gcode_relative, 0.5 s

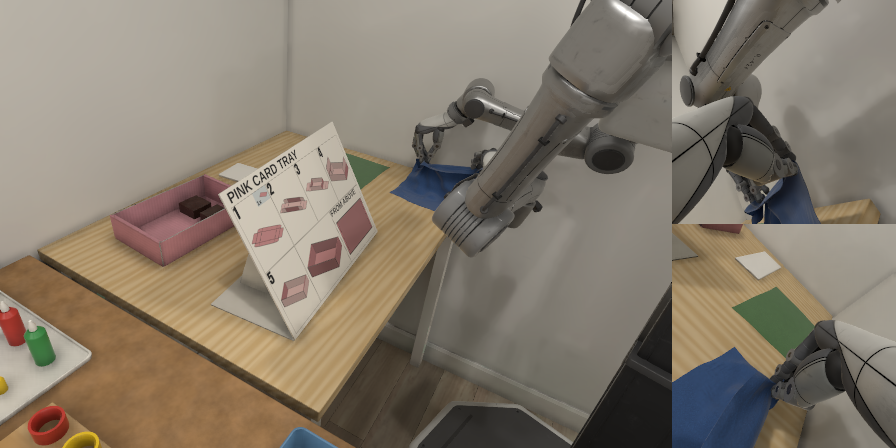R 610 -241 101, 3 -6 -100, 92 39 0, 0, tips 17 43 135, 25 55 136, 7 55 135, -11 52 132. L 440 -272 126, 65 -57 -50, -38 32 -87, 0, tips 17 -41 135, 21 -55 136, 7 -53 136, -12 -52 131. Base. Camera -43 835 630, 57 -62 -54, -70 -71 7

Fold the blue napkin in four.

T1 G91 G1 X4.7 Y-29.4 Z-18.9 A-2.6 B-1.2 C-3.1 S0.3
T2 G91 G1 X4.1 Y-36.6 Z-18.5
